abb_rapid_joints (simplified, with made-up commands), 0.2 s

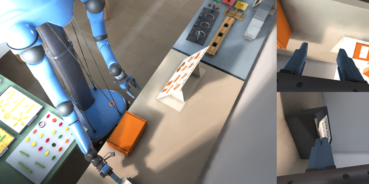R joints 20 20 44 119 -21 -35, 700 -368 84, 97 -2 -24, 24 -1 97, 0. L joints -29 -20 120 -25 -68 40, 422 128 131, 64 10 -77, -15 99 0, 60. Torso joints 731. Base. Camera 940 -436 1507, -32 37 -87, 78 63 -2
T_ROB_R: MoveAbsJ [20.2,20.3,44.2,118.9,-21.3,-35.4], v10, fine, tool0;
T_ROB_R: g_MoveTo 0.4;
T_ROB_L: MoveAbsJ [-28.5,-20.1,120.3,-24.7,-68.4,40.0], v10, fine, tool0;
T_ROB_L: g_MoveTo 59.6;
Set_torso [731.5];
Set_base [0.0,0.0,0.0];

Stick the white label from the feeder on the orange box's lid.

T_ROB_R: MoveAbsJ [20.2,17.5,51.0,107.1,-19.3,-22.9], v300, fine, tool0;
T_ROB_R: g_MoveTo 0.0;
T_ROB_L: MoveAbsJ [-26.8,-18.6,119.4,-19.8,-66.7,30.7], v100, fine, tool0;
T_ROB_L: g_MoveTo 19.6;
